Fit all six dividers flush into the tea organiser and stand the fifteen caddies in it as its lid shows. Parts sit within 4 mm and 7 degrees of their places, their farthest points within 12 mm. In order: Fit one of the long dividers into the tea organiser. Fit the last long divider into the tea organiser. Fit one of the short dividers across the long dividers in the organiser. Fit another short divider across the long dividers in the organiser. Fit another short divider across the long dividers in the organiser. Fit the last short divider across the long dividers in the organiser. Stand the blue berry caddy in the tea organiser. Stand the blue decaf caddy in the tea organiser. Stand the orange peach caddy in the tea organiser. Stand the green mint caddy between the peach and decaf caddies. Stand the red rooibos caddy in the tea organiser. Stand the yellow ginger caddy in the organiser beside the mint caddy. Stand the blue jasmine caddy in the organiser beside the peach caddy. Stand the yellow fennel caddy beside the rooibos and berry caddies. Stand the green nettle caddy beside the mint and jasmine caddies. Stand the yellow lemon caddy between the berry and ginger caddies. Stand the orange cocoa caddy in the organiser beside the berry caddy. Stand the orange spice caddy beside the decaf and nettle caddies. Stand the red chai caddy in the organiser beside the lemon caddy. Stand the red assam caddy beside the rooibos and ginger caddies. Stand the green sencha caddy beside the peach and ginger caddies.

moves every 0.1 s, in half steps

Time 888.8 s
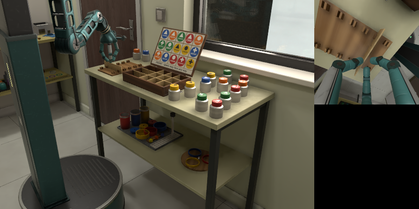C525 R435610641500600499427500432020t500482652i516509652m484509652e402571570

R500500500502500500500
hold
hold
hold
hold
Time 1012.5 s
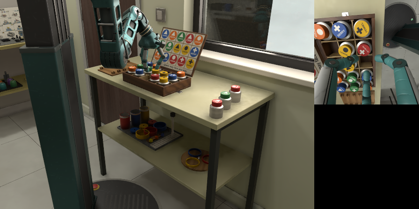C525 R492600572500600501401500484047t500468652i528516653m473516653e461570510

R574504414498516499500
R573504415498514499500
R574504416498514499500
R575502415498516499500
R574502414498516499500
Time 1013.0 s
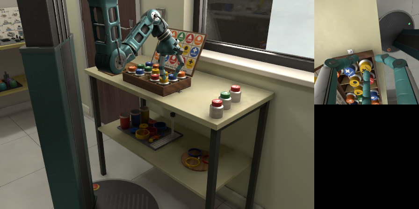C525 R513601547499600500400499500047t500468652i528516653m473516653e459571500

R574504414499514497500
R574504414499514497500
R574504414498516499500
R575502415498516499500
R577502416498514499500
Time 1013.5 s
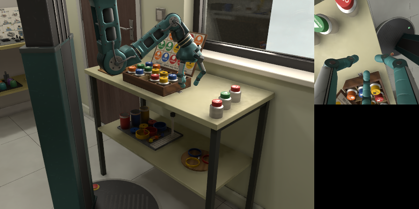C525 R531602526499600501401499513047t500468652i528516653m473516653e461571501

R575502415498514499500
R574502416498514499500
R569504420499514497500
R561506430499512497500
R547510446498510499500
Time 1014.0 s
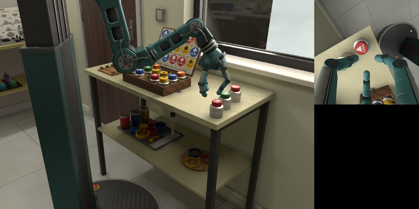C525 R552603503500600501403499526047t500468652i528516653m473516653e474570501

R531512465498506499500
R516508482498504499500
hold
R500500500
hold
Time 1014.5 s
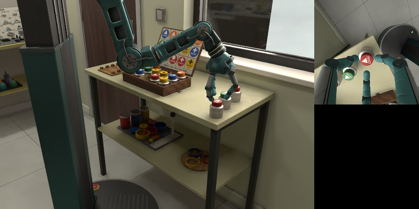C525 R556605498500600500404500529047t500468652i528516653m473516653e477569500

hold
hold
hold
R500522500t500504501i495497500m505497500
R500540500
R500532500t500505500i495497500m505497500
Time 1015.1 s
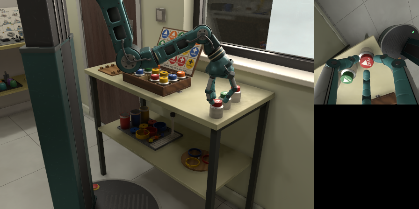C525 R556609498500600500404500529040t500471653i525514653m476514653e476569500

R500514500t500506500i495497500m505497500
R500504500t500506500i495497500m505497500
Rt500501499i498499499m502499499
Rt500505498i493496497m507496497
R499498502t500509496i488493494m512493494
R493478515500498500500t500512495i486492493m514492493
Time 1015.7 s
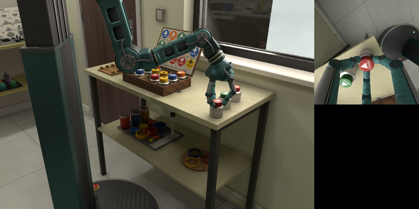C525 R556611498500600500404500529033t500475653i521512653m479512653e475569500

R487460532500494500500m514492493
R478458552500492500500
R470466568500490500500
R465474584500488500500
R462476594500488500500
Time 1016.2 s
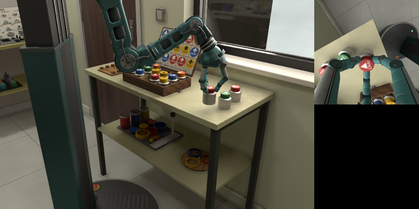C525 R550602513500600499402500522032t500476652i521512652m480512652e473570503

R460478597502486501500
R459476599502486501500
R459476599502486501500
R460476597502486501500
R460476597502486501500
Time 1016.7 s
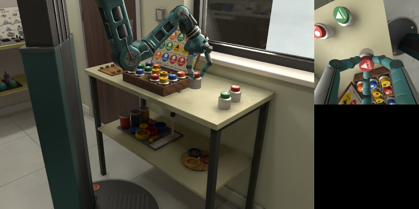C525 R539596539500600500400500509032t500476652i521512652m480512652e472569509

R460476597502486501500
R459478599500486500500
R460478597500488500500
R460476597502488501500
R460476597501486503500
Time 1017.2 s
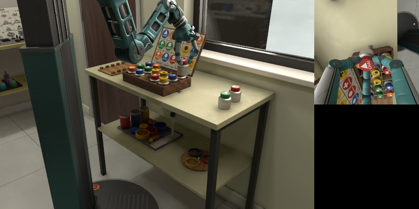C525 R528589565501600500400501497032t500476652i521512652m480512652e475567520

R460480593501486503500
R464488586502488501500
R470510573501490498500
R476534558500492500500
R485544533
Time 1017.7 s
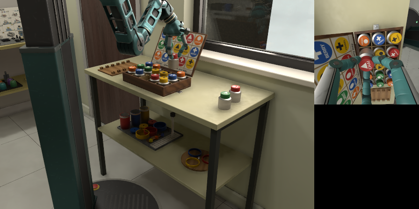C525 R519589585500600499401500488032t500476652i521512652m480512652e475563532

R494542513502498501500
R499526502
R501508498
hold
hold
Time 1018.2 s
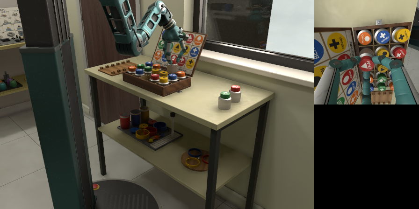C525 R518596588500600500401500486032t500476652i521512652m480512652e474564531

hold
R500510500
R498522499501500498500
R498526499
R500526500
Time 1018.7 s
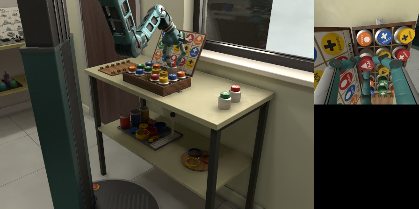C525 R518600588500600500401500486032t500476652i521512652m480512652e473564529

R500532500
R500538500
R500534500
R500524500
R500512500
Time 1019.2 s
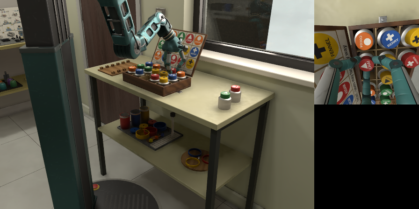C525 R518609588500600500401500486032t500476652i521512652m480512652e472565527

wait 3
R500500500t500506498i493496497m507496497
R500502500t500500501i499500500m501500500
Rt500499500i501500500m499500500
Rt500499500i501501500m499501500
Rt500498499i502501500m498501500
R502498497t500497500i502501500m498501500
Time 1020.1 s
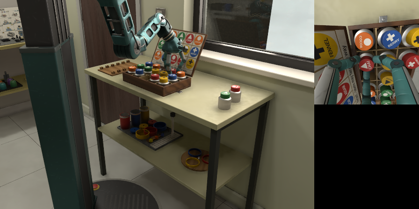C525 R518609588500600500401500486037t500473653i523513653m477513653e472565527

R512478488t500495500i505503500m495503500
R524458480500502500500t500496500i504502500
R542460465500504500500
R561478450500504500500
R573492437499506502500
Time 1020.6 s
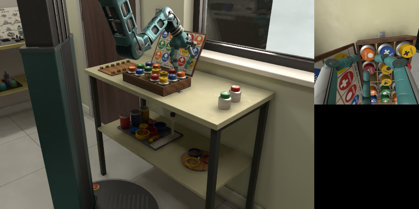C525 R526602581500600500401500488047t500468653i527516653m473516653e475565525

R581496432500506500500
R585496430500506500500
R585496430498506499500
R586496428498508499500
R584496427500508500500
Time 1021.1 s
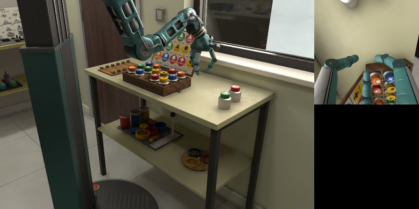C525 R551601560499600500400499495047t500468653i527516653m473516653e484564521

R584496427501506498500
R586496428499506497500
R585498430498506499500
R581498432500506500500
R576502436500506500500
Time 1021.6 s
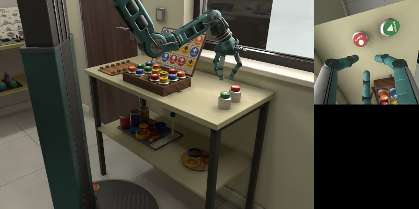C525 R573600541499600500400499500047t500468653i527516653m473516653e496560517

R567508444501506498500
R547518461499504497500
R526526476
R511518490
hold
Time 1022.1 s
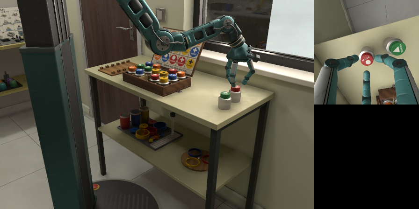C525 R582605534500600500400500503047t500468653i527516653m473516653e503557514

hold
hold
hold
R500522500t500505500i495497500m505497500
R498540499
R498534499t500505500
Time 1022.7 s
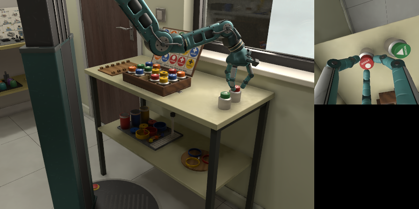C525 R582609534500600500400500503040t500472653i524514653m476514653e502558514

R500514500500502500500t500505500i495497500m505497500
Rt500505500i495497500m505497500
Rt500501500i499499500m501499500
Rt500504498i494497497m506497497
R499498502t500509496i489494494m511494494
R493474503500498500500t500512495i485492493m515492493
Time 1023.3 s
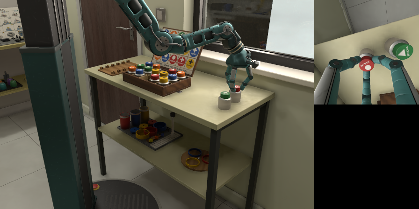C525 R582611534500600500400500504033t500475653i521512653m478512653e502558514

R487446506500496500500
R470438515500494500500
R450444524500490500500i487492494
R431462533500486500500m513492494
R418476539500482500500
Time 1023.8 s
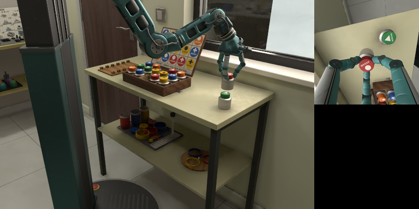C525 R572598539501600500400501496032t500476652i521512652m479512652e496561514

R409484543501480503500
R405484545501480503500
R404484547499480502500
R401484547499478502500
R402484546502478501500
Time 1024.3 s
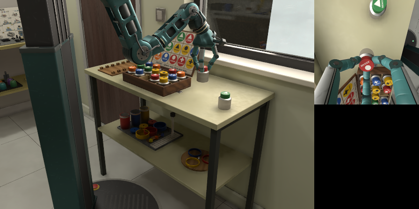C525 R547593551500600500403500477032t500476652i521512652m479512652e481567514

R402484546502480501500
R404484547499480502500
R403484549499478502500
R404486547501478503500
R404486547502480501500
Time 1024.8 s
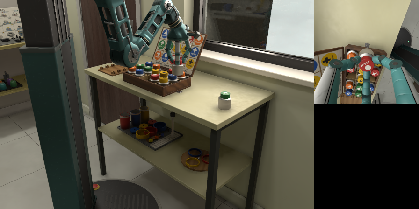C525 R523590562501600500408500461032t500476652i521512652m479512652e470569514

R404484547502480501500
R404484547501480503500
R407488544499480502500
R416494542499482502500
R430516535501484503500
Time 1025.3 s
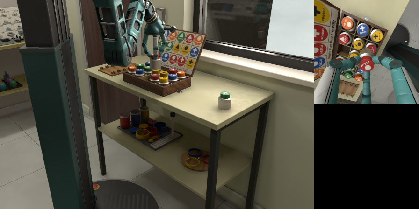C525 R498586574501600500417500444032t500476652i521512652m479512652e464569516

R445540525502488501500
R468550514
R487544506
R497524501
R500508500
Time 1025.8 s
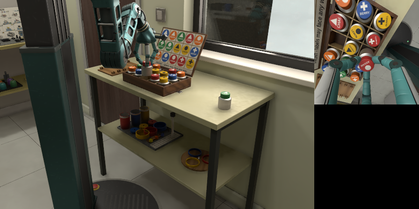C525 R488596579500600500421500439032t500476652i521512652m479512652e461570511

R502500501500498500500
hold
hold
hold
R501508498
R501518498501500503500
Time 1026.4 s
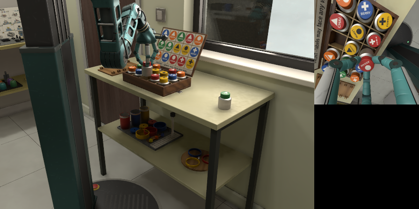C525 R488597579500600500421500438032t500476652i521512652m479512652e461570511

R501524498
R498526499
R498534499
R500538500
R500534500
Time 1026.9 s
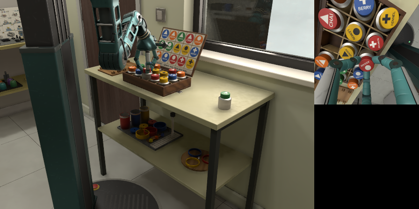C525 R488604579499600500421499438032t500476652i521512652m479512652e460571508

R500524500
R500512500
hold
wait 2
R500500500t500506498i493496497m507496497
R500502500t500499500i499500500m501500500
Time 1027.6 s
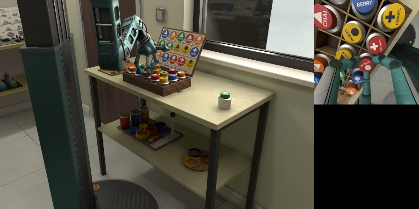C525 R488609579499600500421499438032t500476652i521512652m479512652e460571506

Ri501500500m499500500
Rt500499500i501501500m499501500
Rt500498500i502501500m498501500
R501496498t500497500i502501500m498501500
R513476489500504500500t500494500i505503500m496503500
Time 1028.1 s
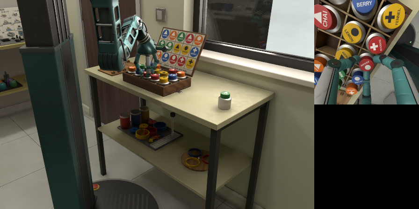C525 R488609579499600500421499438038t500473653i523514653m476514653e460571506

R527460479500508500500
R548464464497514501500
R565480451497518501500
R580494438499522502500
R585500433499524502500
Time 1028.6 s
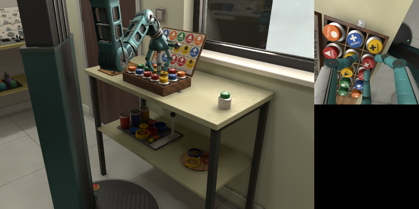C525 R504602566498600500413498451047t500468653i528516653m473516653e461571505

R589500430496526502500
R590500428496526502500
R590500428497526501500
R591500431497526501500
R591500431497526501500
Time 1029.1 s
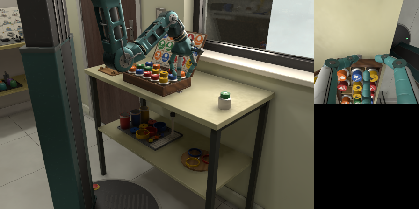C525 R528602547495600499404494474047t500468653i528516653m473516653e466570506

R589502430499524502500
R590502428499524502500
R592500430497526501500
R591498431497526501500
R588500432497524501500
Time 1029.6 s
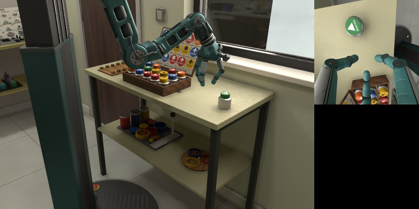C525 R552602529492600500400492497047t500468653i528516653m473516653e480568507

R583502436499524502500
R575502442500522500500
R558506455498516499500
R538512469498510499500
R518508485
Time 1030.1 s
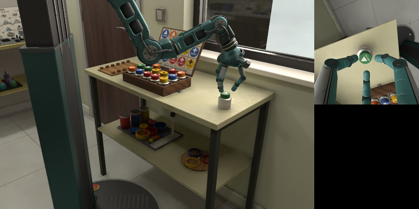C525 R567604517491600500401491511047t500468653i528516653m473516653e493564506

hold
R500500500
hold
R500500500500502500500
hold
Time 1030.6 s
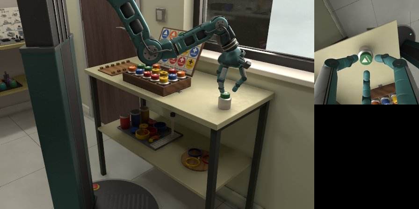C525 R568604516491600500401491512047t500468653i528516653m473516653e493563506

R500500500500500500500
hold
R500504500t500503500i497498500m503498500
R500524500t500505500i495497500m505497500
R499542502t500505500
R499536502t500505500i495497500m505497500
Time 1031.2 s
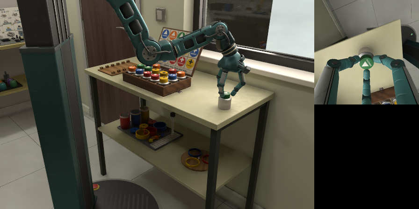C525 R568610516491600500401491512037t500473653i523514653m477513653e492564506

R500516500t500505500i495497500m505497500
Rt500505500i498499500m505497500
Rt500503499i496498498m504498498
Rt500506497i490494495m509495495
R500498500t500510495i485491493m514492492
R497474505t500511495m515492493
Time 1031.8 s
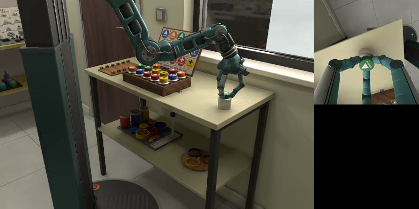C525 R568611516491600500401491512032t500475652i521512652m479512652e492564506

R493448512
R482438526
R470444542500498500500
R457460558
R450476570500498500500
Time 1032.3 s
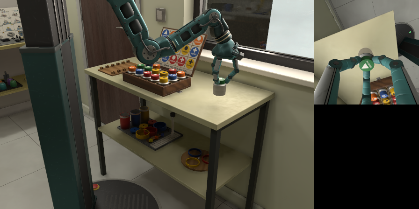C525 R562598525492600500401492511032t500476652i521512652m480512652e491564509

R443484578500498500500
R439484585500496500500
R436484585
R438482586500498500500
R439482585500498500500
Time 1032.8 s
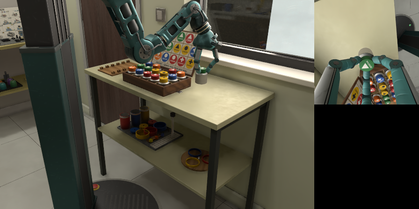C525 R545593547493600500401493509032t500476652i521512652m480512652e484565516

R439484585501496498500
R438484586
R438484586502498501500
R439484585502498501500
R437484584500496500500
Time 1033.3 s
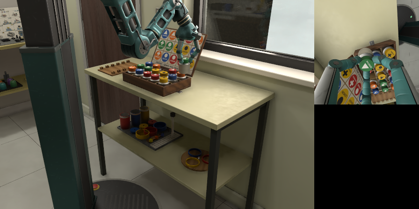C525 R531590567494600500400494507032t500476652i521512652m480512652e480564526

R439482585
R439484585500498500500
R442488580500498500500
R446494573
R455516562502498501500
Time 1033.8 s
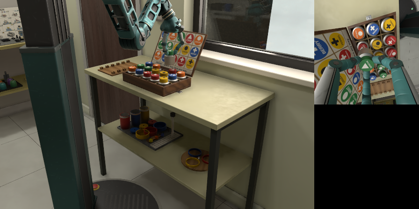C525 R513586591495600499400495505032t500476652i521512652m480512652e476559539

R465540546
R480548525
R492542509
R500524500501498498500
R501508498
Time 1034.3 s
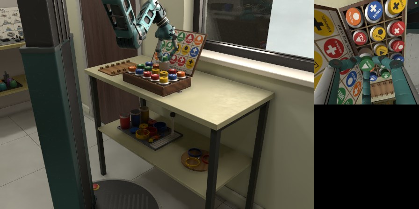C525 R509596598495600500400495503032t500476652i521512652m480512652e473559540

hold
hold
hold
R500510500500500504500
R499522502499502506500
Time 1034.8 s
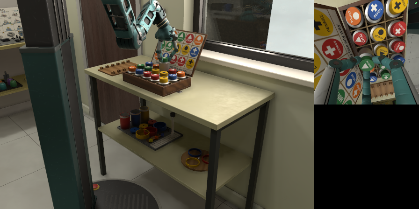C525 R508598598493600499400493503032t500476652i521512652m480512652e473559540

R500526500
R500524500499500502500
R500532500
R500538500
R500534500
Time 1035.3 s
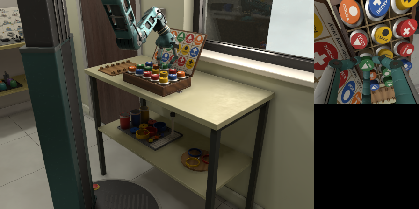C525 R508606598492600499400492504032t500476652i521512652m480512652e473560539

R500522500
R500510500
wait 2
R498500499t500508497i489494495m510494496
R500502500t500503499i496498499m504498499
R500502500t500499500i501500500m499500500
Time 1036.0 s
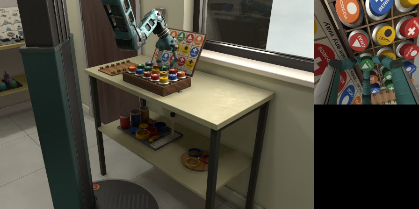C525 R508609598492600499400492504033t500475652i521512652m479512652e473560538

Rt500499500i501501500
Rt500498500i502501500m498501500
R498494499t500498500i502501500m498501500
R494470494501500498500t500495500i505503500m494504500
R487440487500500496500t500494500i506503500m493504500
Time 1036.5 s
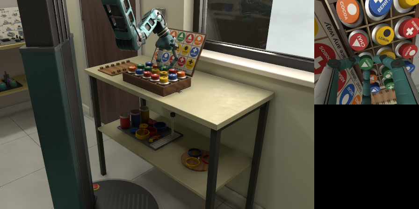C525 R508606598492600499400492504040t500471653i525514653m476514653e473560538

R473420474500500493500t500496500m495503500
R462418465501500491500i502501500
R464434467501500491500
R473456474501500494500
R485478486499500497500
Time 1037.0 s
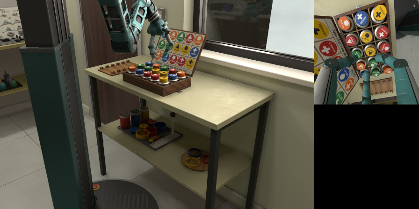C525 R500588591500600501400500503050t500467653i529517653m471517653e468563535

hold
hold
hold
hold
hold
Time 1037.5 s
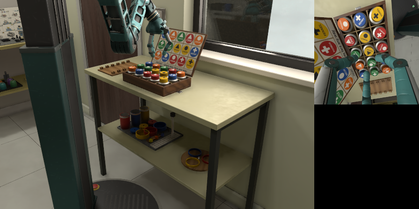C525 R500588590500600500400500503050t500467653i529517653m471517653e468563535

hold
hold
hold
hold
hold
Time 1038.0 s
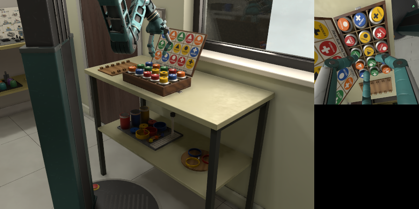C525 R500588590500600500400500504050t500467653i529517653m471517653e468563535

done
